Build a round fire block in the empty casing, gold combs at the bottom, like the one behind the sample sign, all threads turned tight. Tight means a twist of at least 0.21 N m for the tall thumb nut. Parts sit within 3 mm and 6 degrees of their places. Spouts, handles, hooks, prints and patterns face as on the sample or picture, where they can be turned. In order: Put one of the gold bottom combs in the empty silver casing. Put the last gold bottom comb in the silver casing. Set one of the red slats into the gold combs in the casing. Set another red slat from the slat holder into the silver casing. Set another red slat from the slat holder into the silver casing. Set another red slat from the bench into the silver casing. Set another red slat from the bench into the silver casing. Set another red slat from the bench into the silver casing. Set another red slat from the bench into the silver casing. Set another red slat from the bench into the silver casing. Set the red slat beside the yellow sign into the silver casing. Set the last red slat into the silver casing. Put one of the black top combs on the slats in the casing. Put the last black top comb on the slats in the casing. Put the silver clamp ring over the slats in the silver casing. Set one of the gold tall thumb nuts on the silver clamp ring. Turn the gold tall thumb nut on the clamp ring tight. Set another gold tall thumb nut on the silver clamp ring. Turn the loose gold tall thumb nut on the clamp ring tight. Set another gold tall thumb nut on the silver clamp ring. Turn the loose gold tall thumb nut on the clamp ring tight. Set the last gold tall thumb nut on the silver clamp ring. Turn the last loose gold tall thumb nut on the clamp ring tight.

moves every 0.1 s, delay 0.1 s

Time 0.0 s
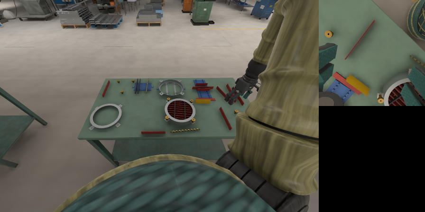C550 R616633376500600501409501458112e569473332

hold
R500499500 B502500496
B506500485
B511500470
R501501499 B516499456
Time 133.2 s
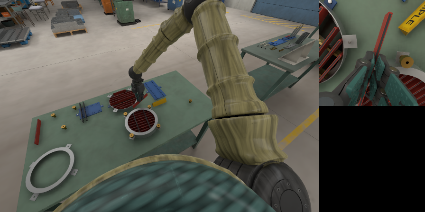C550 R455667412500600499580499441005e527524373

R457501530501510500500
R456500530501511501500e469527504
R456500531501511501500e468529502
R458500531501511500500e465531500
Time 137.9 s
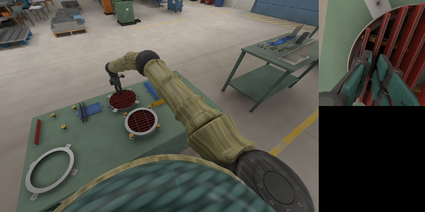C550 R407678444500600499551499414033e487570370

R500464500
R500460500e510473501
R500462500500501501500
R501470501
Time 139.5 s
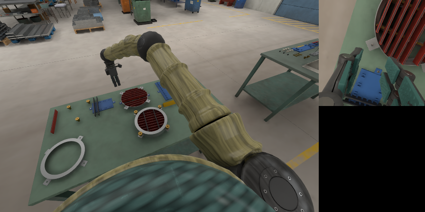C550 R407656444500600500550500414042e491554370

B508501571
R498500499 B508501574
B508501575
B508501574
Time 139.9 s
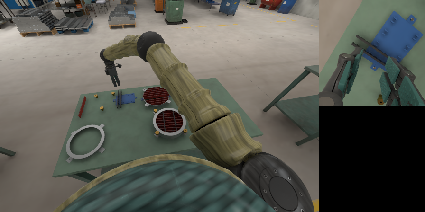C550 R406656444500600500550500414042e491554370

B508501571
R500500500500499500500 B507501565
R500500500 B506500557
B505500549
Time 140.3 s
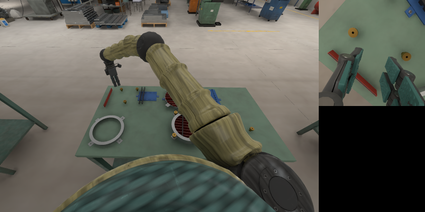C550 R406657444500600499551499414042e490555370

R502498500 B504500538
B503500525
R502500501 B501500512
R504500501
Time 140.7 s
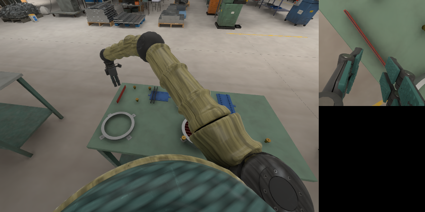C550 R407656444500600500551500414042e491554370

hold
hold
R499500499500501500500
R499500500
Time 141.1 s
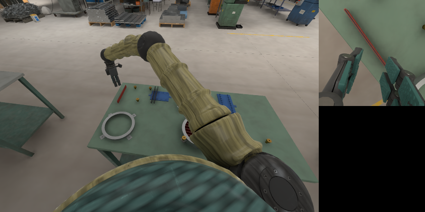C550 R407656444500600500551500414042e491554370

hold
hold
hold
hold
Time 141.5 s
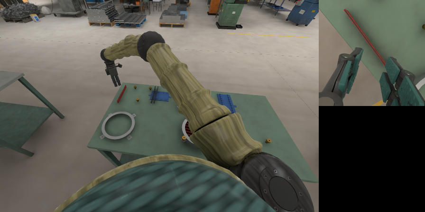C550 R407656444500600500550500414042e491554370

R500501499500506500500
R500503497500512500500
R500505495500519500500
R500507495500525500500
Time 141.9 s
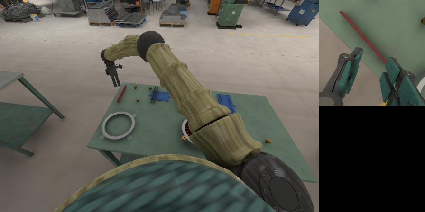C550 R407658443500600500535500406042e490553370

R499508494500529500500
R499508494500530500500
R500508494500530499500
R500508494500530499500
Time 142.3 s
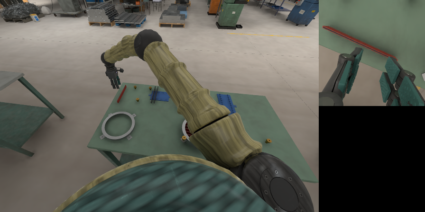C550 R407661441499600500496500400042e488552368

R499508493500530500500
R500508493500531500500
R500508494500530500500
R500508494500530500500e494498496
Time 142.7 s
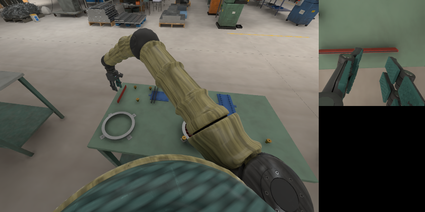C550 R407665438500600500446499416042e484550366

R499508494500530500500e494498496
R500508494500530500500e493497495
R499508493500531500500e492498495
R500509494500531499500
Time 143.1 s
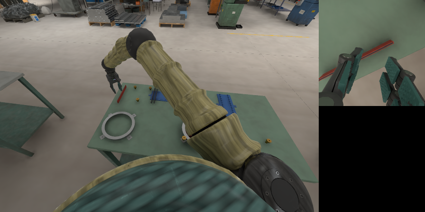C550 R407669436499600500418499443042e482550364

R499508494500530499500
R499508494501530500500
R500507494501528500500
R500507494500526500500
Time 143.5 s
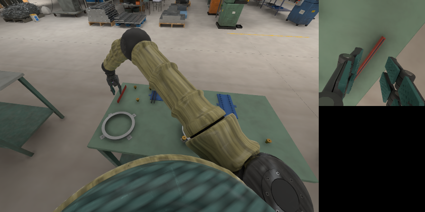C550 R407673433500600501400500491042e476549360

R500505496500520500500
R500504497500513500500
R500502498500506500500
hold
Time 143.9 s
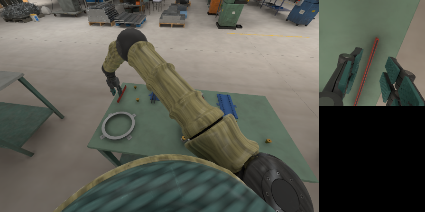C550 R407675432499600500401499513042e474549359

hold
R502503510500500500480
R503508521
R505513531
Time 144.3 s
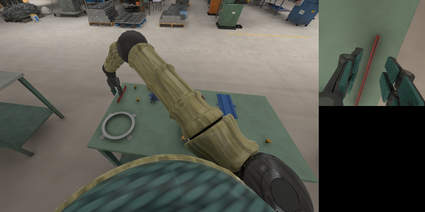C550 R408676437500600500401500513024e475554361

R506516536
R505518529
R503518518
R500515507
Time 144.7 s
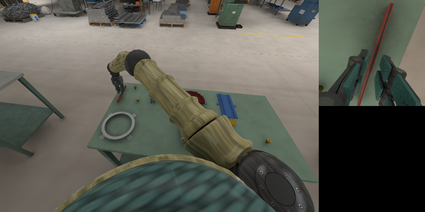C550 R409683448500600500401500513022e476569363

R500512502
R500507500
hold
hold
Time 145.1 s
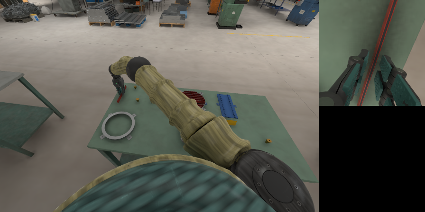C550 R409687449499600500401499513022e476576364

hold
R500499500500500500478
hold
hold
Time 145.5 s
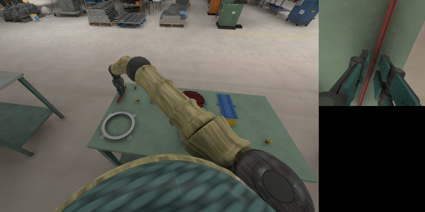C550 R409687449499600500401499513010e476576364

hold
hold
hold
R501493499
R504485499
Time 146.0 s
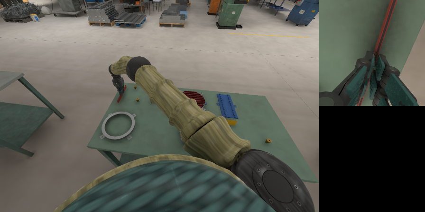C550 R409687449499600500401499513005e476576364

R514477497
R525473494
R535470492499498500500
R543472491499495499500
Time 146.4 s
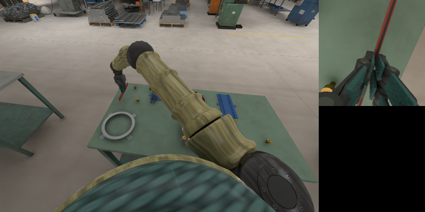C550 R417677448499600501401499513005e480561365

R548481490499491499500e533453506
R552491489499486499500
R554498489499484500500
R554500489499483500500
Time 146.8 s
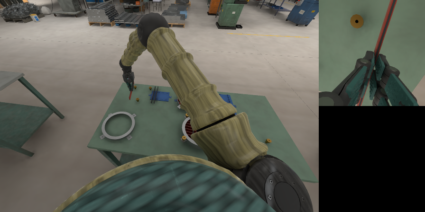C550 R439670444500600501400500497005e493540368

R553499489499483500500
R553499489500483499500
R553499489500483499500
R553500489499483499500
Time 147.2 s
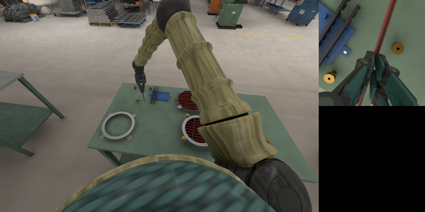C550 R466671439500600501405500468005e515526371

R553499489499483500500e545487504
R552500489500483500500e546488503
R552499489500483500500e545489501
R553499489500483499500e544490500
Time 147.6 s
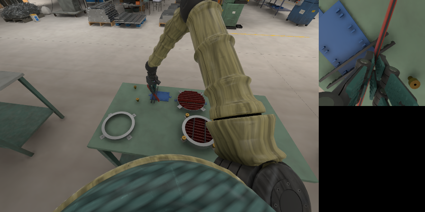C550 R489670434499600501417500444005e535520372

R553500488500483499500
R552499489500484500500
R552500489499484500500
R553499489499483499500
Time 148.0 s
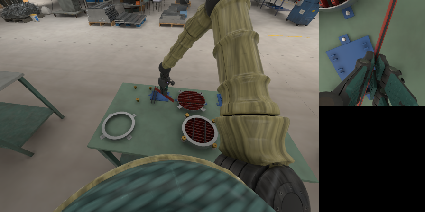C550 R509670430499600501432500427005e550517371

R553500489500483499500
R552499489500483500500
R553499489500483500500
R553499489500483500500e551501486
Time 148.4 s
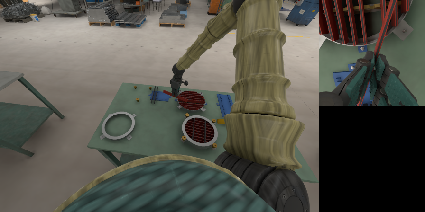C550 R536671425499600501456500410005e577516367

R553499489500483499500e551502484
R552501488500484499500
R546504490500485500500
R539509491500487500500
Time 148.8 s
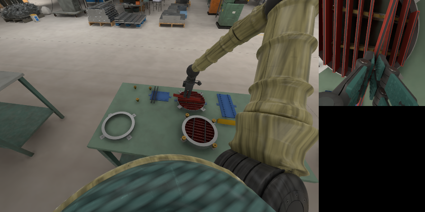C550 R556671422499600501477501403005e594517362

R524513495500493499500
R509516498500497499500
R501510500
hold
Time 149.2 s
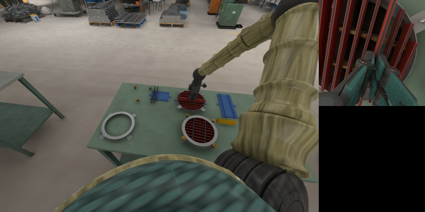C550 R566677420500600501487501401005e603522360

hold
R499499498
hold
R499502500
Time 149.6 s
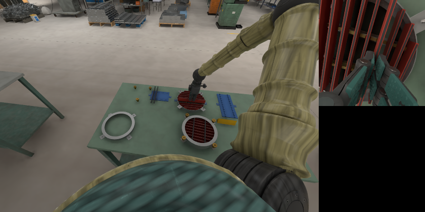C550 R565677420500600501487501401005e602521360

R500504499
R500505498
R500504499501500500500
R499504499
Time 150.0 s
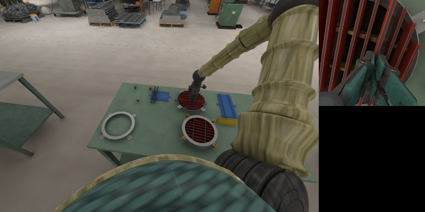C550 R566679420500600501487501401005e602522361

R499504498
R499504498
R499504498
R499505499
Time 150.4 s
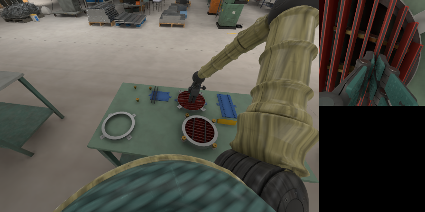C550 R565682419500600502487501401005e601523362

R500505499
R500505499
R499504499e501505502
R499502499e502504501
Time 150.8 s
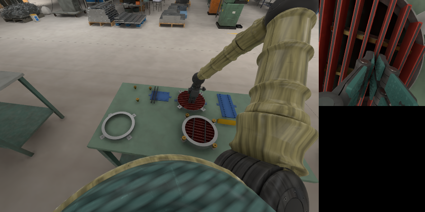C550 R566684419500600502487502401005e600525363

Re501502500
hold
hold
R500500499500500500510
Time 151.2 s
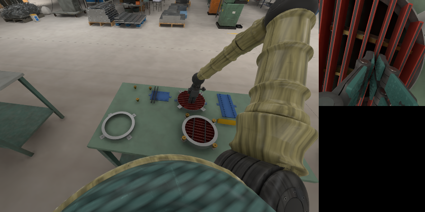C550 R566684419500600502487502401005e600525363

R500500499500500500504
R499499499
R499492500
R498485500
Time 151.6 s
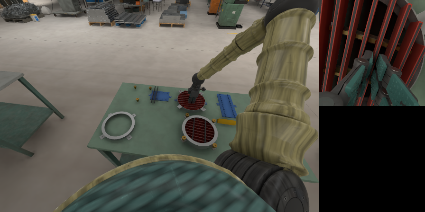C550 R566683419500600502487502401010e600524362

R494479503500497500500
R487477507500492500532
R473484516500484500500
R462494524499477499500e490515513
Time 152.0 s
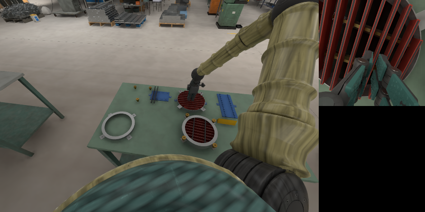C550 R561675422499600502496502400013e601521361

R457500528499474499500
R456501528500473500500
R456499526500473501500
R456498526500473501500
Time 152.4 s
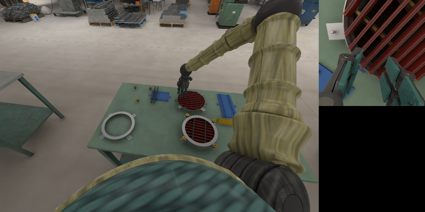C550 R542675433500600500535500406042e594528367

R456499527501472500500
R456500527501473500500
R456500527500474500500e475522515
R456499527500473501500
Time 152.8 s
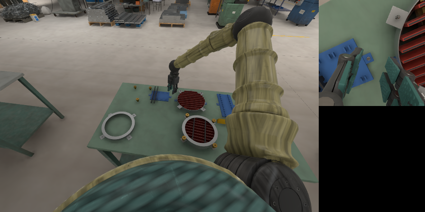C550 R523675445500600500570500429042e583537374

R457499527501473501500
R457499527501473500500
R457499526501474500500
R461499523501476500500
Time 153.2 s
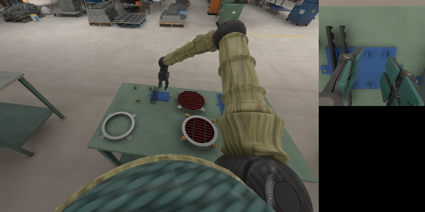C550 R504675456500600500593500463042e570547380

R472499517501482500500
R482499512501489501500
R491500506501495501500
hold
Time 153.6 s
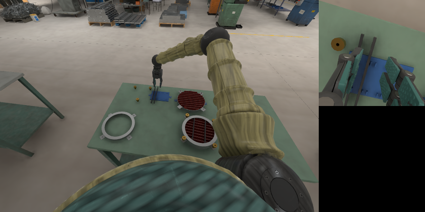C550 R492675463500600500599500486042e558554383

hold
R500499499
hold
hold
R499503492500500500472
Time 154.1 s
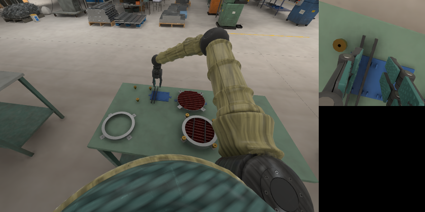C550 R492675463500600501599500486042e558555383

R497508483e506498499
R495512474e506497499
R494515469
R495516471500499500500
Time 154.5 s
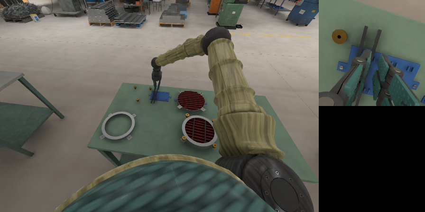C550 R491679455500600501599500486014e560553383

R496517477
R497516487
R499513495
R500507499
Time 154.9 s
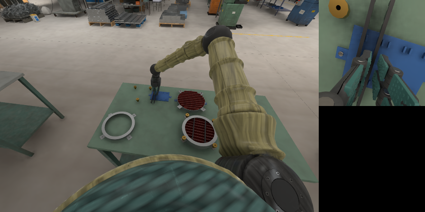C550 R490685447500600501599500487014e559553383

hold
hold
R499499500500500500486
hold
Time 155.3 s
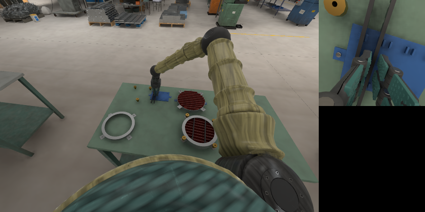C550 R490687447500600501599500487014e559554383

hold
hold
hold
hold
R501493499
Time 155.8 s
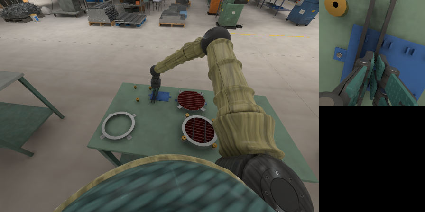C550 R490687447500600501599500487006e559554383

R503486498
R511479496
R521476493
R530472491e534480490
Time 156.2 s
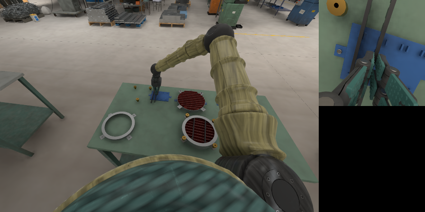C550 R493681446500600501599501487006e565547381

R538472489e539480488
R543480487e542483486
R546489486e541488486
R548496485e541493485
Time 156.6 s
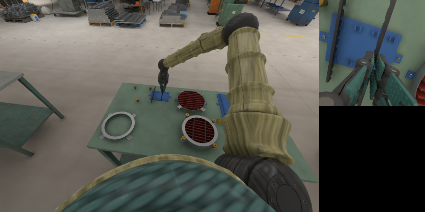C550 R510671441499600501599501487006e583540375

R547498486e540495484
R548499485e540497483
R549499486e540499482
R547499486e539501481
